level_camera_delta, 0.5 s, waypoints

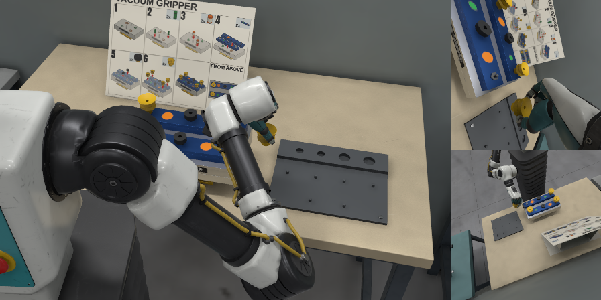R 87 764 886, 42 90 12, -28 0 96, 22, tips 15 21 124, 16 70 125, 6 45 62, -10 42 56, -22 41 51. Base. Camera 938, 0 68 73, 100 1 0

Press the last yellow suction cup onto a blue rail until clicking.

R408498507500474501485t502522495i503479494m500499501r500500500l501499501 B500500500
